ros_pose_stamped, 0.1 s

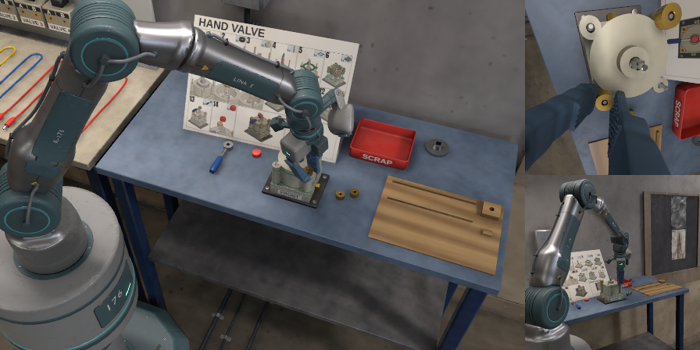R 523 340 110, 8 19 -98, 42 88 20, 20. Base. Camera 730 -507 1055, -24 62 -75, 94 35 -1
pose: {position: {x: 0.5229, y: 0.3402, z: 0.1097}, orientation: {x: 0.218, y: 0.971, z: 0.100, w: 0.021}}
gripper: {position: 0.0198}
base: {forward: 0.0000, left: 0.0000, turn_left: 0.000}

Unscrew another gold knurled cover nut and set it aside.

pose: {position: {x: 0.5184, y: 0.3418, z: 0.1080}, orientation: {x: -0.042, y: 0.994, z: 0.105, w: -0.006}}
gripper: {position: 0.0000}
base: {forward: -0.0001, left: -0.0001, turn_left: 0.000}
